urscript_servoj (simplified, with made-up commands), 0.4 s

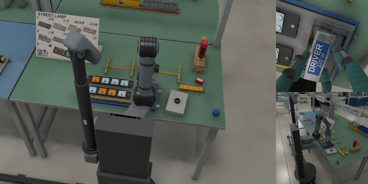R joints 17 -22 2 140 -12 45 113, 424 -28 95, 0 -1 -100, 87 -49 0, 57. Torso joints 688. Base. Camera -782 -119 1453, 65 7 -76, 15 -99 3
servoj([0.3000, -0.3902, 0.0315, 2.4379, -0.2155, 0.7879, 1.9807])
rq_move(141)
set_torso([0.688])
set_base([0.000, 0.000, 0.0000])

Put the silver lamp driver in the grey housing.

servoj([0.2889, -0.3921, 0.0627, 2.4580, -0.1942, 0.7275, 2.0090])
rq_move(160)
